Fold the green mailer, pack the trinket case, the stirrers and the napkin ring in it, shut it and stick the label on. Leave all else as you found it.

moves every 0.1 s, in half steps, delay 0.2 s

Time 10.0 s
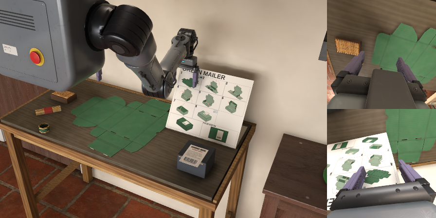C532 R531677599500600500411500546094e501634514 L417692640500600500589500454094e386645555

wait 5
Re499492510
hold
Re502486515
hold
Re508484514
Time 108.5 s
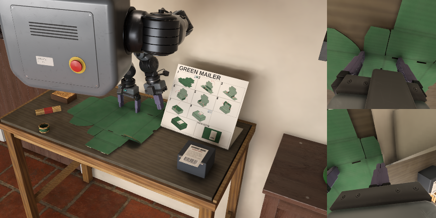C532 R506709597526595484581469450000e519598560 L466727624501600500584499446093e412634566

R510500490
R509502492 L487530489
R508502493 L485530490
R505502493 L483530491
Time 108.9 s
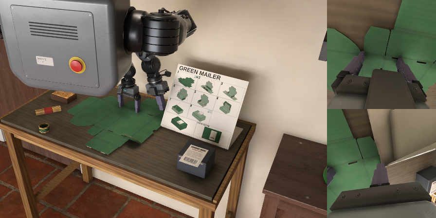C532 R508709596526595484581469450000e522597559 L466727624501600500584499446093e412634566

R508502491 L482530492
R512502489 L480530493
R514502488 L478530494
R515504487 L475530493
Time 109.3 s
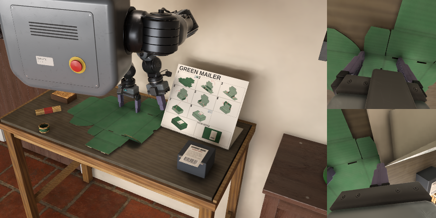C532 R509709595526595485582470450000e523597559 L466727624501600499584499446094e412634566

R519504485 L474530494
R520506482 L472530495
R521506481 L472530495
R525506479 L470530496
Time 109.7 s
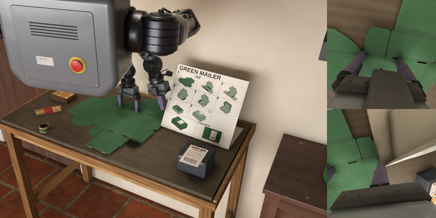C532 R509709595524596486582472450000e525596559 L466727624502600500584499446093e412634566

R527506478 L468530497
R528508477 L468530497
R530508476 L468530497
hold
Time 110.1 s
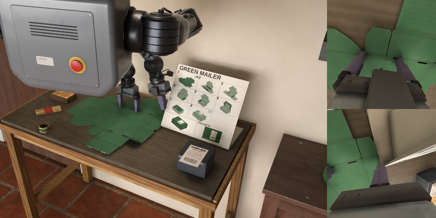C532 R509708595523596487583473450000e527596558 L465727624501600500584499446091e412634566

hold
hold
hold
hold
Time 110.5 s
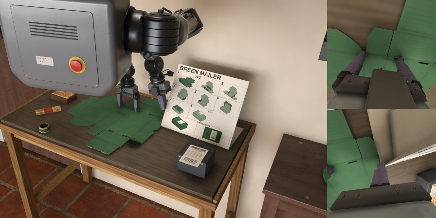C532 R510708595523596487583474450000e528595558 L465727625501600500585499447092e412634566

L474530492
hold
hold
hold
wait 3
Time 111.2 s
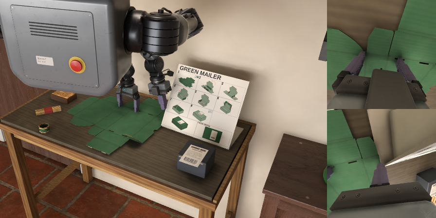C532 R510708595523596487583473450000e528595558 L464727625501600500585499447092e412634566

hold
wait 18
R523514475 L477528488
R519514477 L479526487
R512514481 L482522489
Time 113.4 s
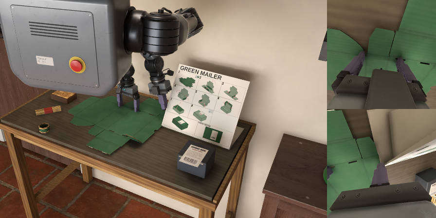C532 R510708595524596487582473450000e528595558 L464727626501600500585499447093e411634566

R508512486 L487518489
R501512490 L490512490
R494514494 L495506491
R489520493 L496502489
